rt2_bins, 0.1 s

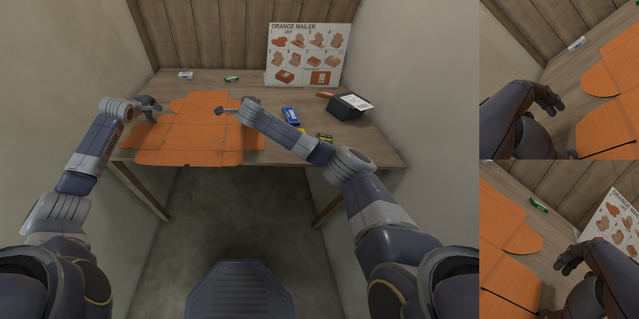R 710 -25 30, 42 -2 -91, 90 -6 42, 56, tips 16 12 124, 24 82 125, 6 83 125, -10 40 66, -21 39 59. L 721 380 30, 42 6 -91, -90 -13 -42, 55, tips 14 -13 125, 24 -83 126, 6 -83 125, -10 -40 66, -21 -39 60. Base. Head 0 50. Camera 110 1 443, 64 0 -77, 0 -100 0

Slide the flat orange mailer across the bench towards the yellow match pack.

0 119 122 128 128 132 129 85 128 128 128 128 128 128 128 128 128 128 128 128 128 128 128 120 121 128 127 133 123 86 128 128 128 128 128 128 128 128 128 128 128 128 128 128 128 128 128 128 128 128
